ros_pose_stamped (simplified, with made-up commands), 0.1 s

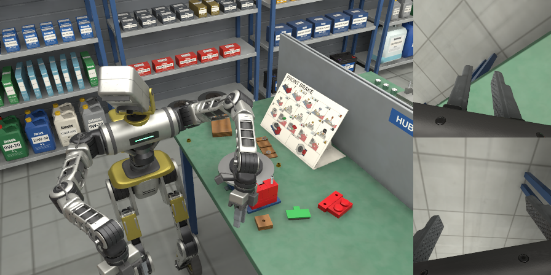R 626 -234 152, 13 4 -99, -28 96 0, 109. L 585 157 192, 16 -23 -96, -54 79 -28, 26. Base. Camera 1349 -271 1149, -75 32 -58, 43 90 -5
right_pose: {position: {x: 0.6263, y: -0.2335, z: 0.1521}, orientation: {x: -0.141, y: 0.988, z: 0.011, w: 0.068}}
right_gripper: {position: 0.1092}
left_pose: {position: {x: 0.5854, y: 0.1566, z: 0.1922}, orientation: {x: -0.291, y: 0.946, z: -0.135, w: 0.042}}
left_gripper: {position: 0.0260}
base: {forward: 0.0000, left: 0.0000, turn_left: 0.000}

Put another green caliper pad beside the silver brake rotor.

right_pose: {position: {x: 0.6265, y: -0.2334, z: 0.1519}, orientation: {x: -0.141, y: 0.988, z: 0.011, w: 0.067}}
left_pose: {position: {x: 0.5856, y: 0.1566, z: 0.1919}, orientation: {x: -0.291, y: 0.946, z: -0.135, w: 0.041}}
base: {forward: 0.0606, left: 0.0000, turn_left: 0.001}
